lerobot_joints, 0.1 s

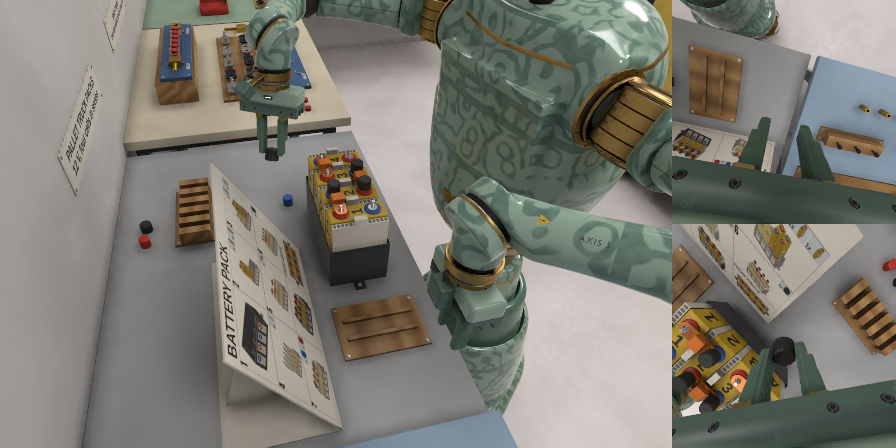R joints 97 47 -86 111 -123 101 -18, 470 -173 256, 13 13 -98, 78 -62 2, 26. L joints 119 70 -118 129 121 -96 77, 364 301 216, 0 0 -100, 17 99 0, 32. Torso joints 353. Base. Camera 675 588 772, -30 -67 -68, -91 40 1
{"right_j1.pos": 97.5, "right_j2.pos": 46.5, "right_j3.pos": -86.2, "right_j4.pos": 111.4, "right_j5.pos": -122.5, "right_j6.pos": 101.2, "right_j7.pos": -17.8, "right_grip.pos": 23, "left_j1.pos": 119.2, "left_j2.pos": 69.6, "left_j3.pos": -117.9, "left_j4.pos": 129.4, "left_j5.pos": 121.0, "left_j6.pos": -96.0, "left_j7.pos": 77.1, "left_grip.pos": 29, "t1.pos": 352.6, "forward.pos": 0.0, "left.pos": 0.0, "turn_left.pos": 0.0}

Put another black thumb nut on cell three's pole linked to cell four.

{"right_j1.pos": 100.1, "right_j2.pos": 47.4, "right_j3.pos": -89.8, "right_j4.pos": 116.2, "right_j5.pos": -121.6, "right_j6.pos": 99.0, "right_j7.pos": -39.3, "right_grip.pos": 0, "left_j1.pos": 119.2, "left_j2.pos": 69.7, "left_j3.pos": -117.9, "left_j4.pos": 129.4, "left_j5.pos": 121.0, "left_j6.pos": -96.0, "left_j7.pos": 77.0, "left_grip.pos": 29, "t1.pos": 352.6, "forward.pos": 0.0, "left.pos": 0.0, "turn_left.pos": 0.0}
